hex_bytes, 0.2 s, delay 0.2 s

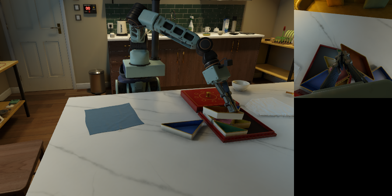R 345 353 714, 36 78 -51, -77 -6 -63, 2. Base. Camera 477, 0 40 92, 100 0 0

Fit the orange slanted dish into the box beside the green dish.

8E261B92B8BE7FD714FFF800800800
